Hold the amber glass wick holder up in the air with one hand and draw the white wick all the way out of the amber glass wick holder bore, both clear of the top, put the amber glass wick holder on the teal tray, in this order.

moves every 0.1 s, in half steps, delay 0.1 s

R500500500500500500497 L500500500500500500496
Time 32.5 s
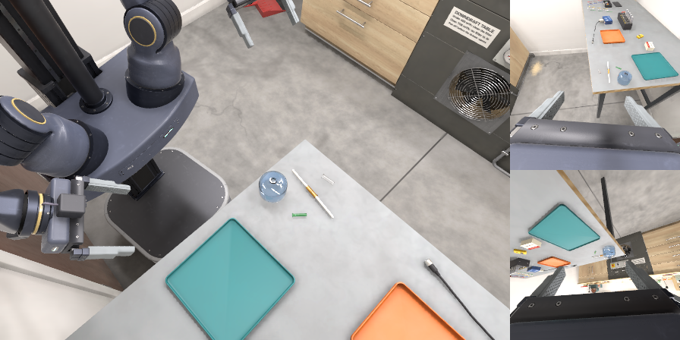C562 R442642298572567516476502597110e352555327 L511627399544562435415506447110e415560454

R509502505496496501500 L503500498503504500500
R523504513490488503492 L510500490504512499490
R536508520485480507500 L516500482507522499500
R547510527481474508494 L521502478513528500494
R554512529479472509500 L525502477513530500500
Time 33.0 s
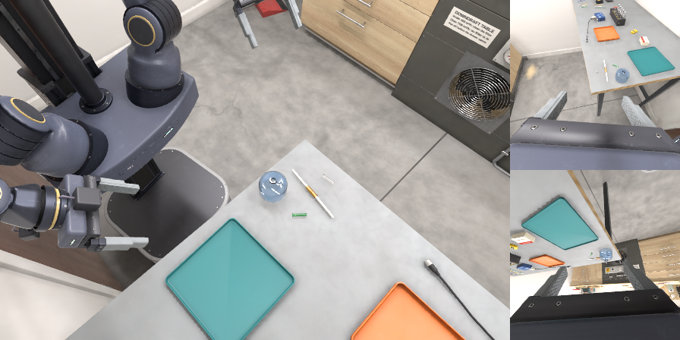C562 R448644301568571518466509594096e354555324 L514627397537565433410508458094e421558454

R555512531479472509495 L524502476513532500493
R555512531478470507500 L524502476513532500500
R552512530476470509495 L524502476514532499494
R551512529476472509500 L523502477513532497500
R554512529478472507495 L524500479513532500494
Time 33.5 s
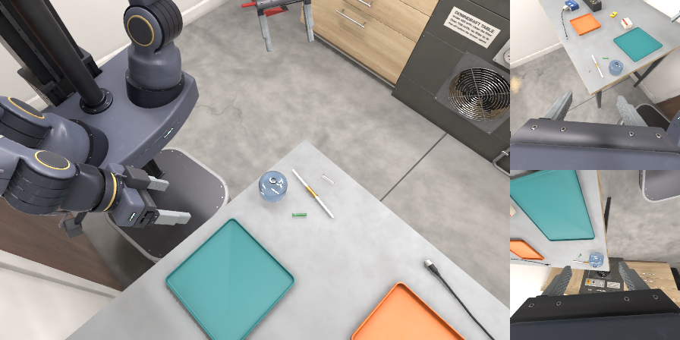C562 R463647309556580519441523577086e365556314 L520628390518573434402512487081e439555451

R552512527479472509500 L524500479513532500500
R551512529477470510494 L524502479513532500493
R551512529476470509500 L522502480513532500500
R552512527478470507495 L522500480512532498495
R552510527478470507500 L522500480512532498500
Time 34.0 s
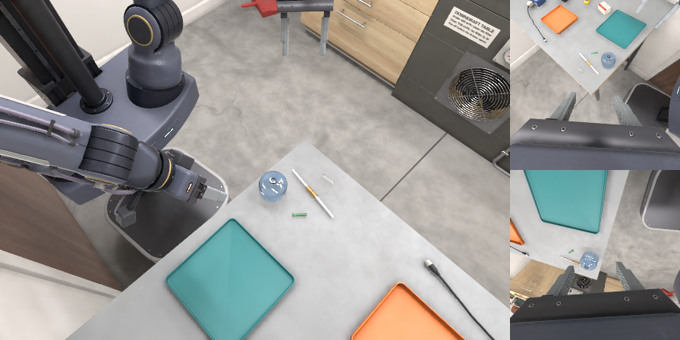C562 R477651316544588515421531552070e383557310 L527629384498581441402512519063e457555444

R551510526478472507495 L521500481512530498497
R551510529478472507500 L518500484512524498500
R552510527476470509495 L513498487509518498500
R551510526476472509500 L506498495504510499500
R552510527478472507494 L502498499
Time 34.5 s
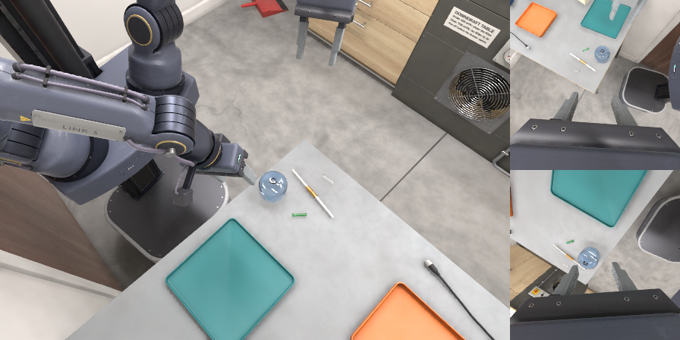C562 R493655324533594506407531519060e406561314 L533629380487586451409510541060e470558437

R552510527479470509500
R553510525479470509495 L497498500500500500500
R553510525478472507500
R553510525478472507495
R553510525478470507500
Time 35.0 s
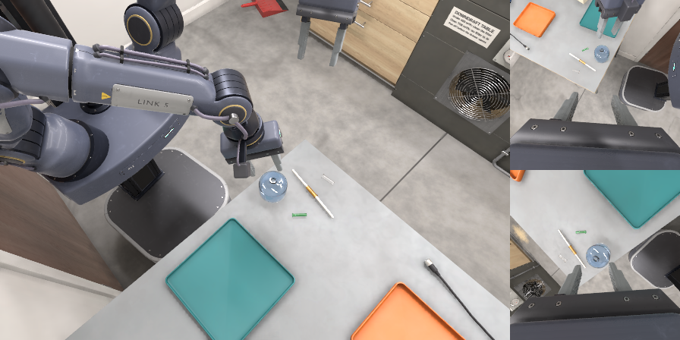C562 R507657330526597495404525490044e420566320 L533629380486586451410509542060e470558437

R553510525478470507495
R553512525478470507500
R552516520478472507500
R551532510476472509500
R551554500476470509500
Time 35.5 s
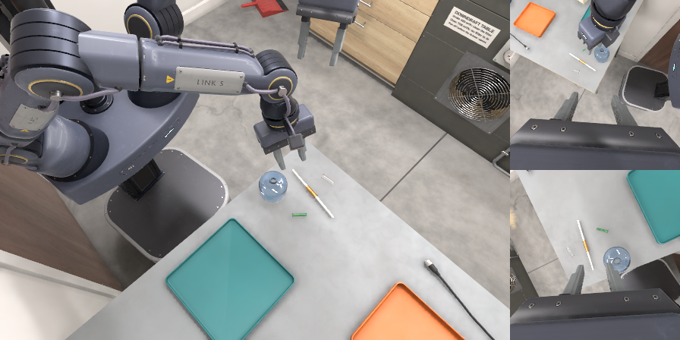C562 R522661337521596481409512460039e436577330 L533629380487586451410509542060e470558437

R544564491479474506500
R533562487484478505500
R520540489490486503500
R506516495
hold
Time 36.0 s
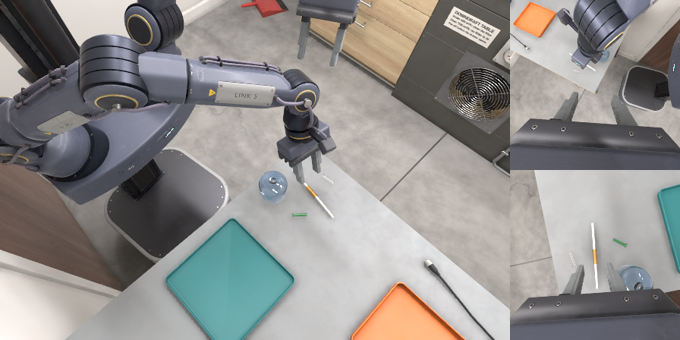C562 R531676335519594471418499443039e448591336 L533629380487586451410509542060e470558437

hold
R497498500
hold
hold
R494498499 L494496499
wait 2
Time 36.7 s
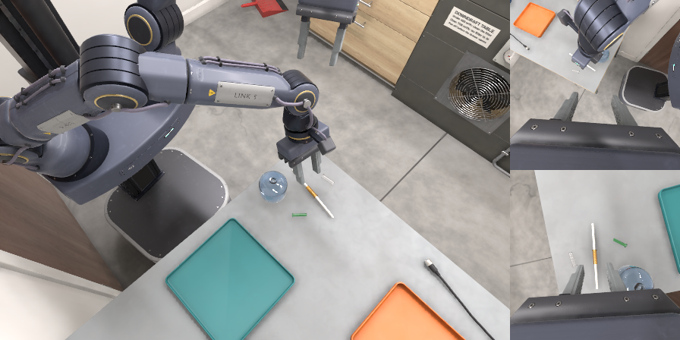C562 R531676335520594471418500443039e448591336 L533629380487586451410509542060e470558437

hold
R504516492499500498495
R507534487
R509540485500502500500e517534489
R509534485502502499500
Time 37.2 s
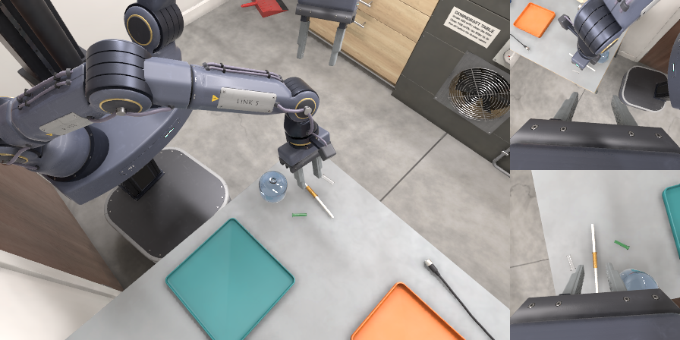C562 R532680333520593471418500443039e449593336 L533629380486586451410509542060e470558437

R506530488
R504526492499500498495
R502522493
R502518493500500500497
R501508494
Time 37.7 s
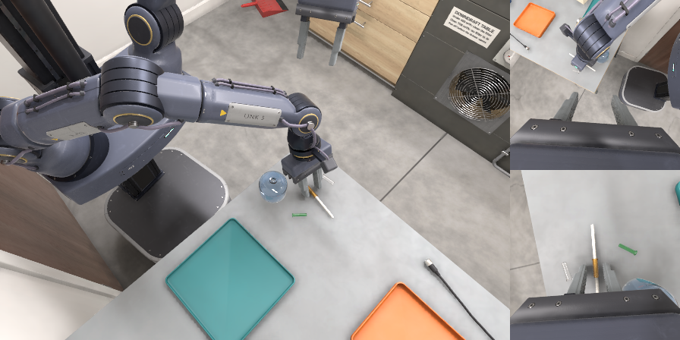C562 R534688330520593470417500444026e452599335 L533629380487586451410509542060e470558437

R499502498
hold
R496498501500500500495
hold
R497498500502500499495
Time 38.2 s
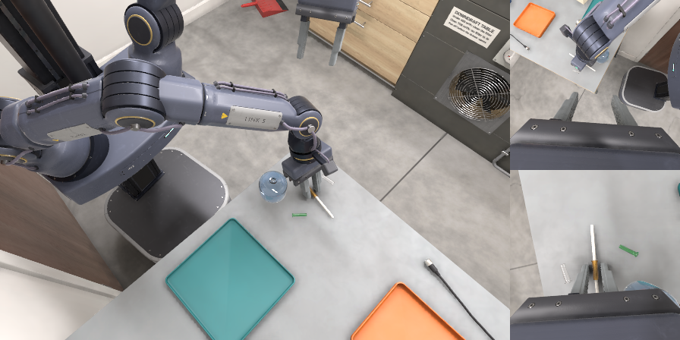C562 R534689330520593471417500444021e453601335 L533629380486586451410509542060e470558437

hold
R497498500500500500495
hold
R498498501500500500497
hold
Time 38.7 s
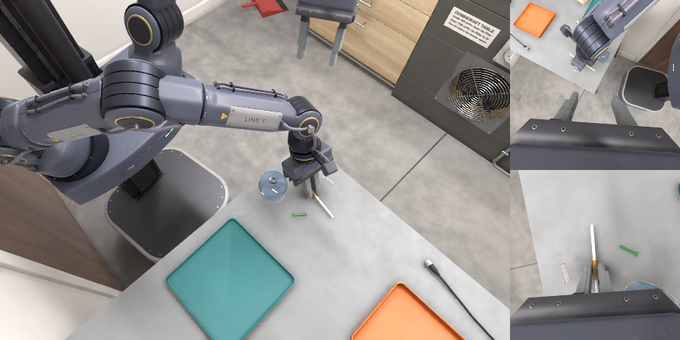C562 R534689330520594471417500444009e452601334 L533629380486586451410509542060e470558437

R497498500
hold
R497498500499500498497
hold
hold
hold
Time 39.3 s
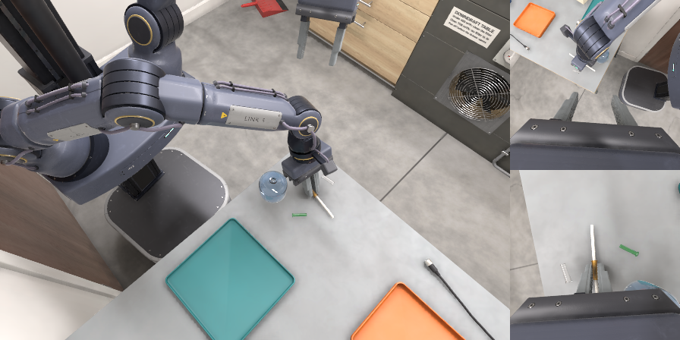C562 R534689330520593471417500444009e452600335 L533629380486586451410509542060e470558437

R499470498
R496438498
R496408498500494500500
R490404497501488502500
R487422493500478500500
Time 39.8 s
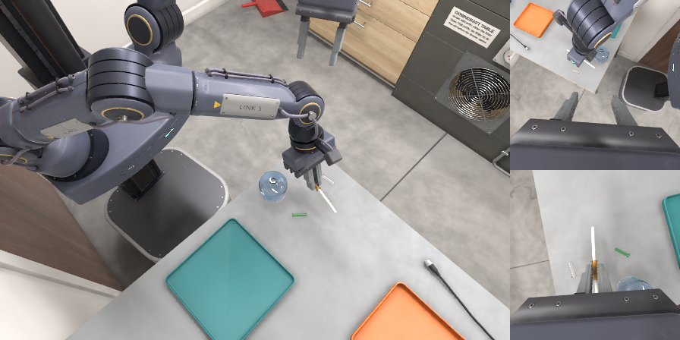C562 R534675330521593471419500441009e450595334 L533629380486586451410509542060e470558437

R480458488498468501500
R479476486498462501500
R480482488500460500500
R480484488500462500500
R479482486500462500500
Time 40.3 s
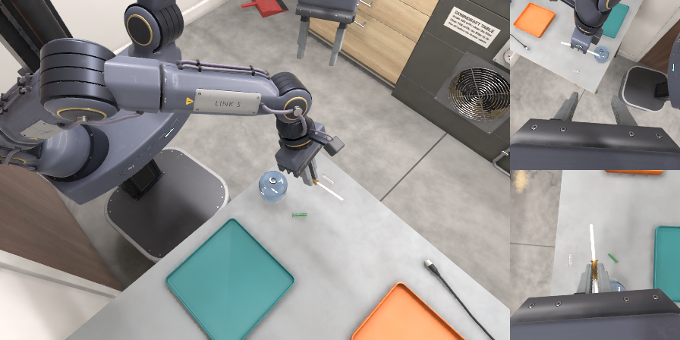C562 R529665326529593479444499417009e440583324 L533629380486586451410509542060e470558437

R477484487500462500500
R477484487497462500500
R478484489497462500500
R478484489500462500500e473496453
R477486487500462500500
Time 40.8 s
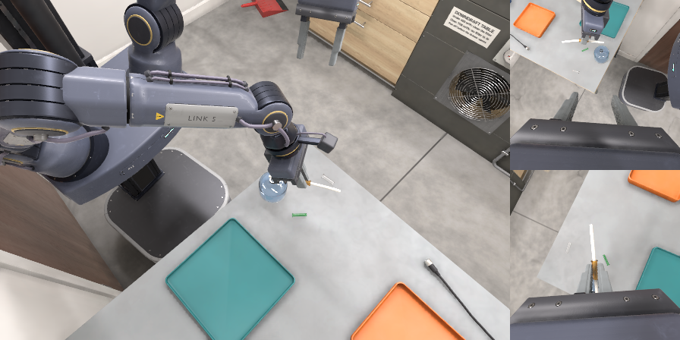C562 R525661324535593488473498404009e433579316 L533629380486586451410509542060e470558437

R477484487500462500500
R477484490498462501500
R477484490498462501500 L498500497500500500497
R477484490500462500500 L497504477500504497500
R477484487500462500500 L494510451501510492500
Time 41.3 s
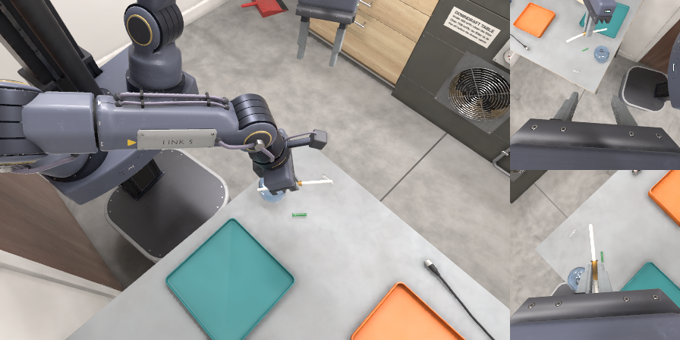C562 R519658321536593500509497400009e426578305 L533629379486586451410509542060e470558437

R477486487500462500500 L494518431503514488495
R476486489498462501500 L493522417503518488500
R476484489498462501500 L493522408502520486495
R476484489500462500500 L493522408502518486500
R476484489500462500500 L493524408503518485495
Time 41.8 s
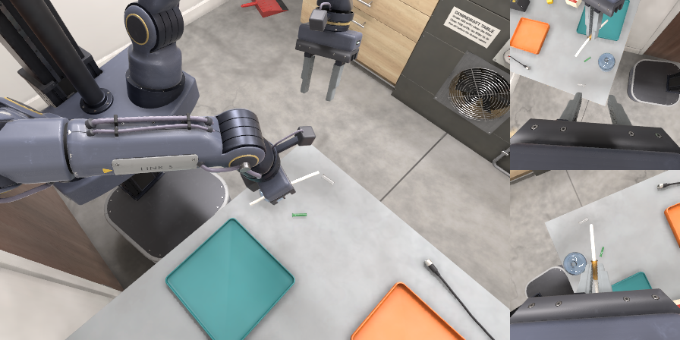C562 R514654318533593512543497410009e420580296 L532635359489589455419518556047e476560430

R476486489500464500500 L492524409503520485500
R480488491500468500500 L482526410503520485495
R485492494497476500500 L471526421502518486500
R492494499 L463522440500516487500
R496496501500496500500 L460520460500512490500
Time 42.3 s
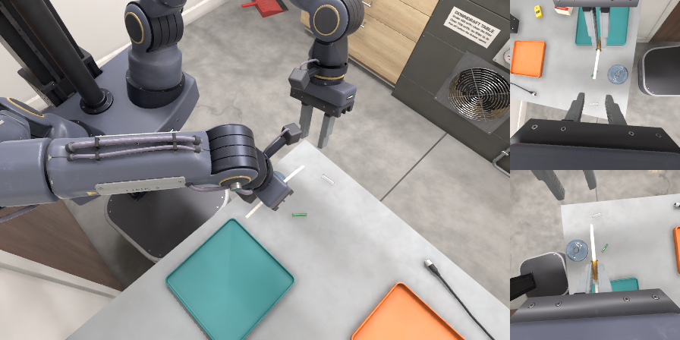C562 R509651315529594520566495425009e416582290 L528642336493591459433525569037e483563417

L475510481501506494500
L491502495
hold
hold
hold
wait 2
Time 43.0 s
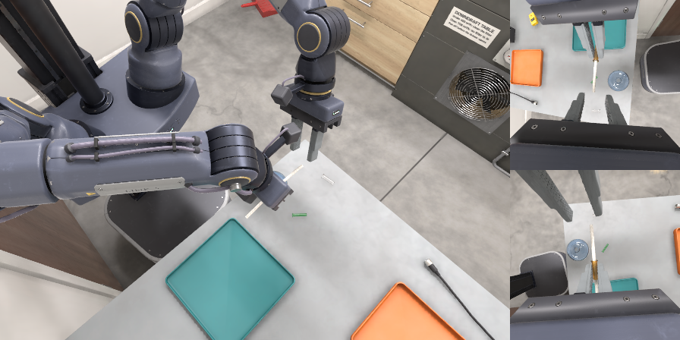C562 R509651315529594520566496425009e416582290 L524644332494591460436527572037e482563414

L498500501
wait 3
L491508489500500500495
L484520477
L484526474
L488526479499498498500
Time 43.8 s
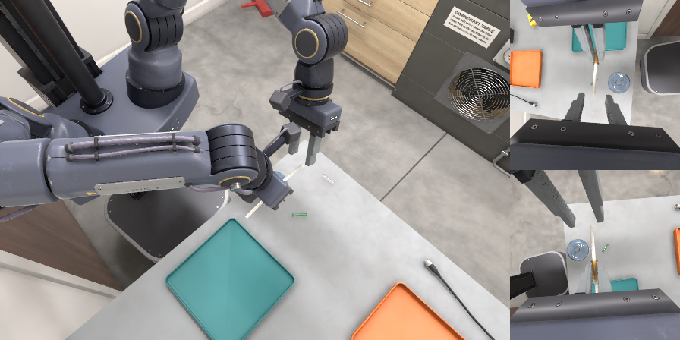C562 R509651315529594520566496425009e416582290 L522647329494592460436527572037e483564410

L493524485499498498495
R497498502 L495522491
L496514495500500500496
hold
hold
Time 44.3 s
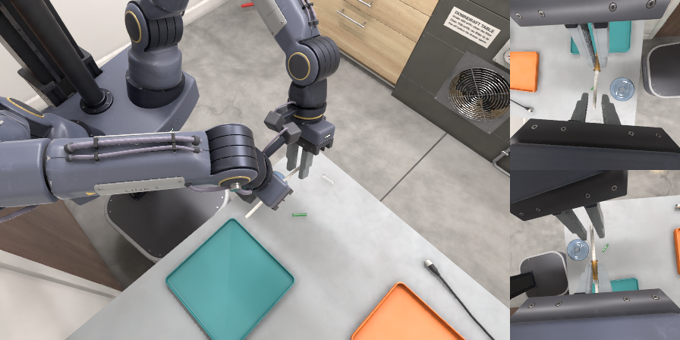C562 R509651315529594520566496425009e416582290 L521653325495591460436528571024e484565408

L498496501500500500495
hold
L498498501500500500495
hold
L498500501500500500496
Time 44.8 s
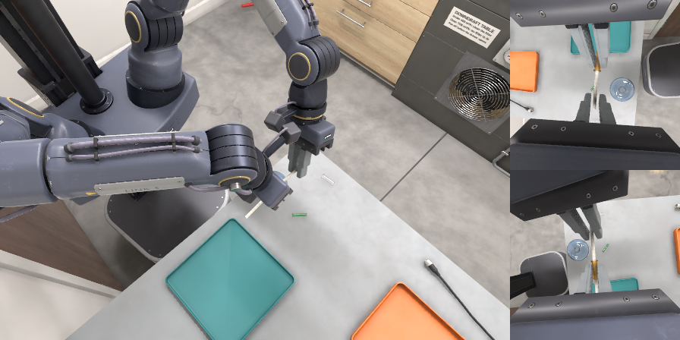C562 R509651315529594520566496425009e416582290 L521653325495591460436528571014e484565408

hold
L498498501500500500497
hold
L498498501500500500497
hold
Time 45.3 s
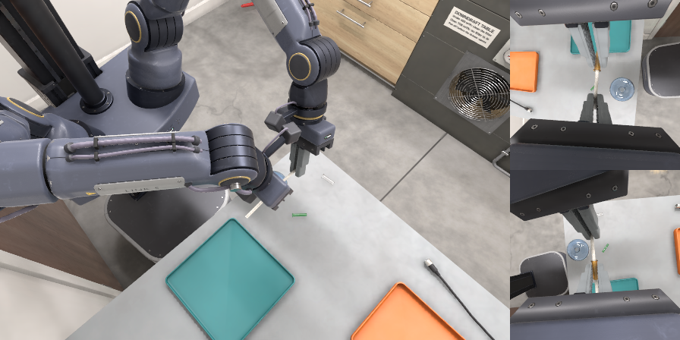C562 R509651315529594520566496425009e416582290 L521653325495591460436527571005e484565408

L500498503
L514494514
L530492528
L540490537499500498505
L542490540
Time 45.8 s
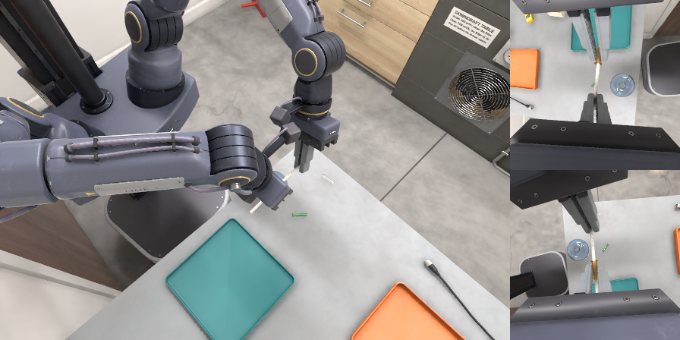C562 R509651315529594521566496425009e416582290 L524652328494592460436527572004e485565409

L544488542500500500500
L544488542
L542490540
L542490540
L540490537
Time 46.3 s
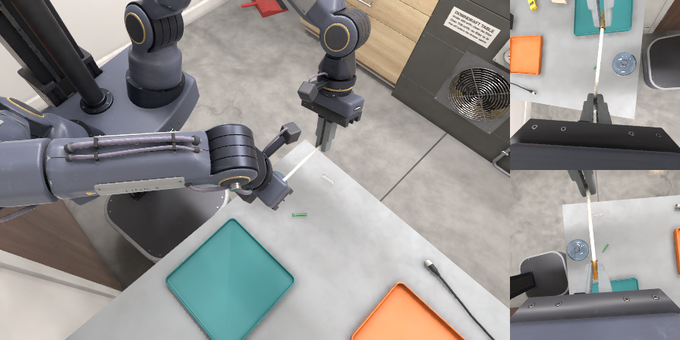C562 R509651315529594520566496425009e416582290 L536649339495591460436528571005e488567414

L535490534
L519494521
hold
hold
L497498500
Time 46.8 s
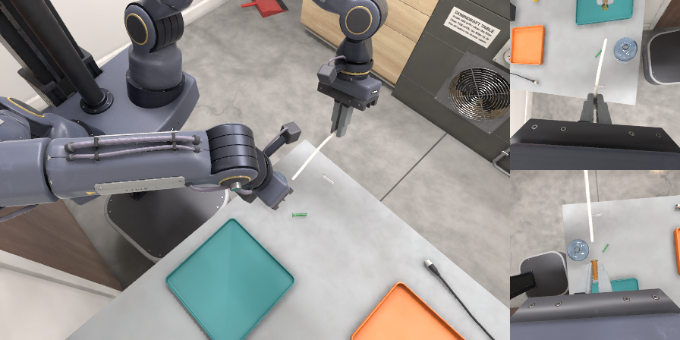C562 R509651315529594520566496425009e416582290 L544648346495591460436528571005e490568417

hold
hold
hold
hold
hold
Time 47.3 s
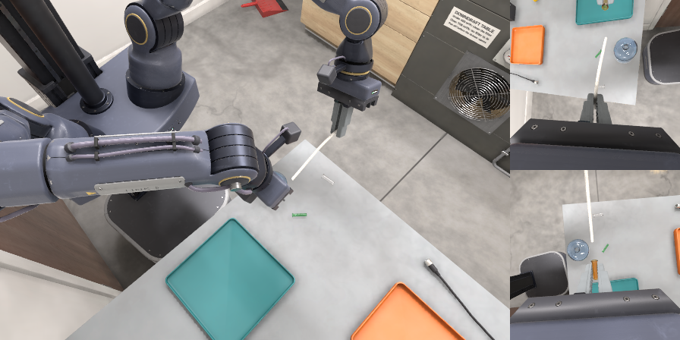C562 R509651315529594520566496425009e416582290 L544648346495591460436528571005e490568416

hold
hold
R485508481498506501500 L495506478500492503500
R470520460500512503500 L495512453500480503500
R460528440500516503500e467504475 L494518428499472506500
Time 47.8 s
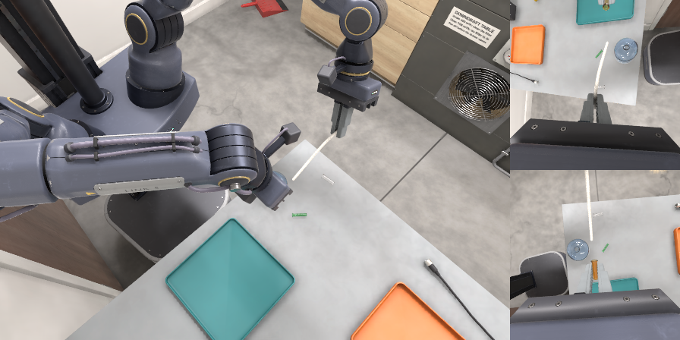C562 R508652314529594520565496424009e415582290 L544648344495591459434527570005e490568415

R454530432501520504500 L493520417499468506500
R450534427499520506500 L492524412499464506500
R447536424499522506500 L492524412498462504500
R448534424499522506500 L494528418497464505500
R450536427499522506500 L494536428498464507500
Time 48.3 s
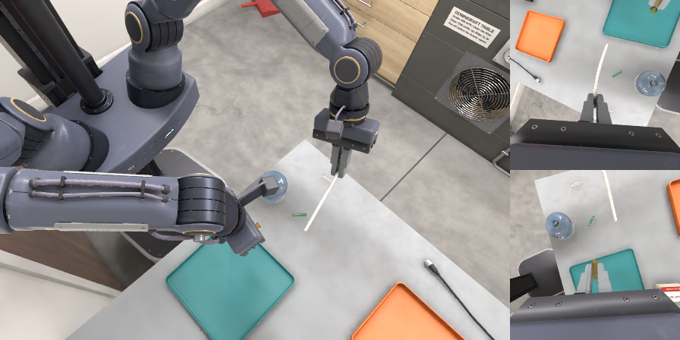C562 R496661296528595515551498414009e405582284 L542655322502591459415523547005e491572400

R455544434498522507500 L496556450498464507500
R460554443498522507500 L499576476499466506500
R472562461498520504500 L501590502498474504500
R481570477498518504500 L501596514498482504500
R490566490500510503500 L503584520498490501500
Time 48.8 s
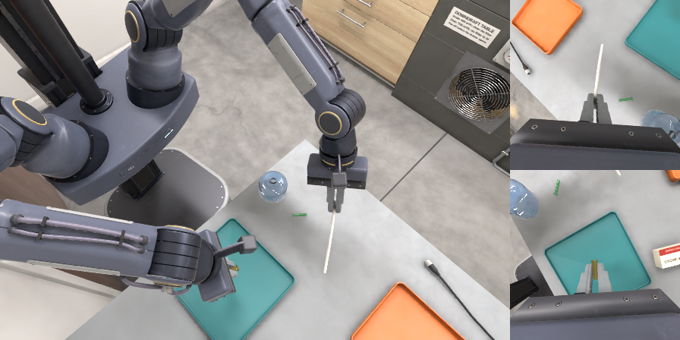C562 R486674279525596508533500406009e400583280 L542672311509591459403518519005e491579386

R496554498498504501500e518528484 L501564517500496500500
R498538501 L500540513
R500526503 L499526508
R498512501500500500500 L499512506
hold
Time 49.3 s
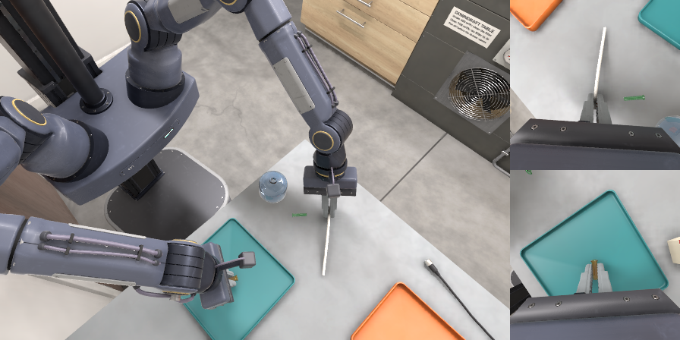C562 R485687278524597507528500404009e404589277 L543687315510591460403517514005e496585385

R498498501
hold
hold
hold
R498498501500500500519 L498498501500500500515
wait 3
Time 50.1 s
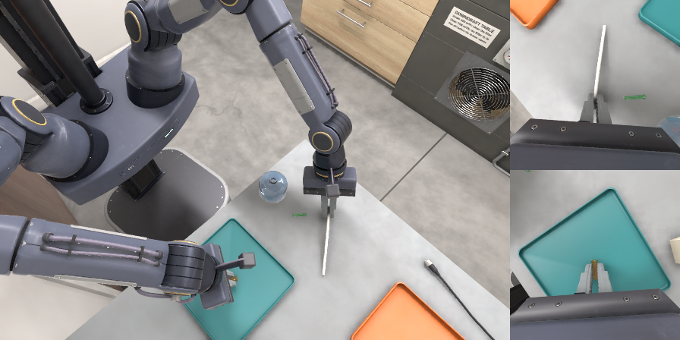C562 R484688278524597507528500404010e404589277 L543688315510591460403517514009e496585385

hold
hold
R497488502 L497488505
R493470501 L496470514e498484520
R486448498500500500504 L495450522500500500504
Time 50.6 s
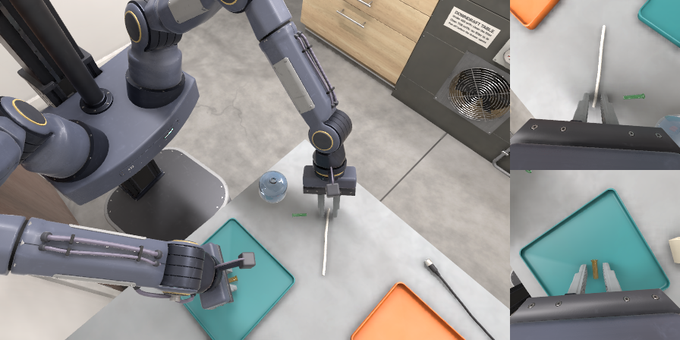C562 R484686278524597507528500404028e404589277 L542687315510591460403517514020e496585385

R482432496 L494436528
R482422496500500500511 L491426530500500500511
R482420496 L491424530
R483428498500500500515 L491432527500500500515
R488442497 L493444521
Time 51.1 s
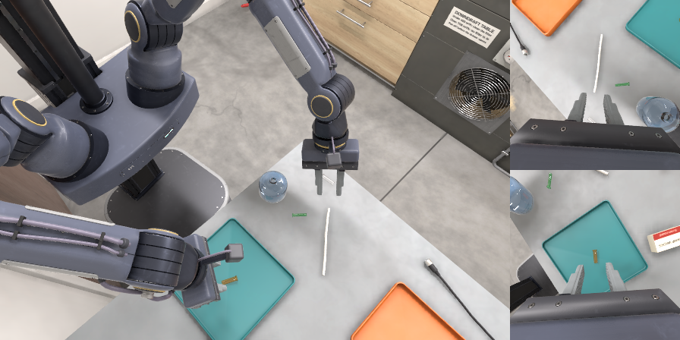C562 R480668277524597507528500404043e395580281 L541669323511591460403518514035e490574394

R492460499 L497462515
R496482501 L499482508
hold
hold
hold
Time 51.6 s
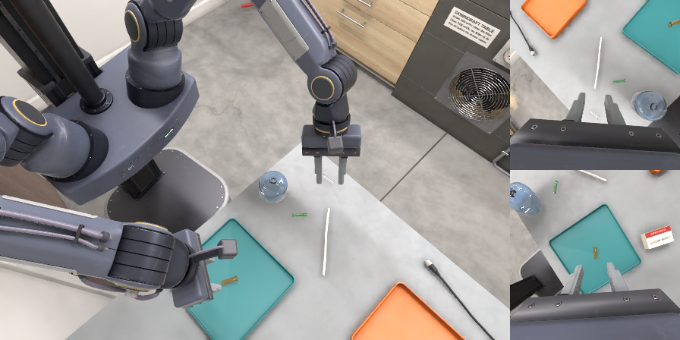C562 R479661276524597507528500404043e392576283 L540663325510591460403517514035e487570398

hold
hold
hold
hold
hold
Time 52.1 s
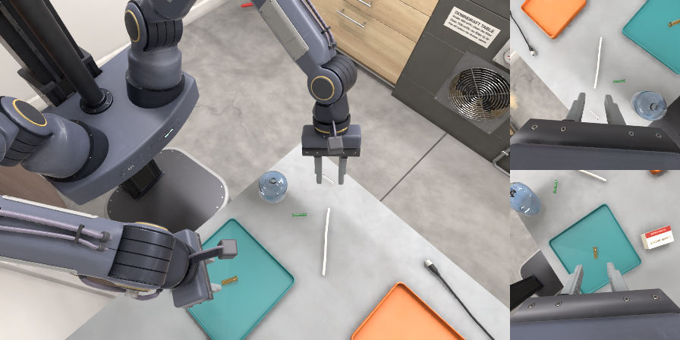C562 R479661276524597507528500404043e392576283 L540663325510591460403517514035e487570398

done
